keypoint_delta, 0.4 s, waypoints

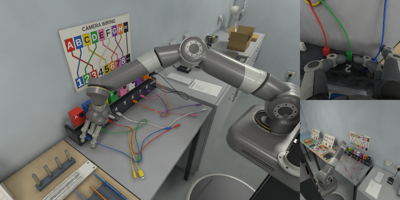R -252 662 637, -17 97 15, -42 7 -91, 19, tips 0 -23 159, 30 95 176, 0 19 161, -30 95 176. Base. Camera 1558, 0 60 80, 100 -1 0

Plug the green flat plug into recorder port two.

R531508497481502483469490480t500499500i500499500m500499500r500501500 B500500500
